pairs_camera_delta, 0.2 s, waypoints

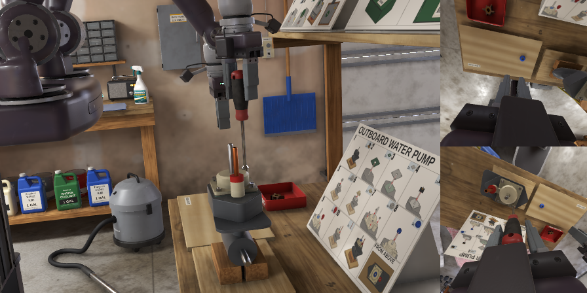R 44 -110 1067, 7 97 21, -63 -12 77, 48. L 9 -60 1329, 8 97 23, 14 22 -97, 19. Base. Camera 533, -7 -97 -23

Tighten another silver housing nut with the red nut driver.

R: position x=-1 y=+1 z=-1 rotation rx=-0.4 ry=-11.3 rz=-2.3 | L: position x=+0 y=+0 z=+0 | base forward=+0 left=+0 turn_left=+0.0
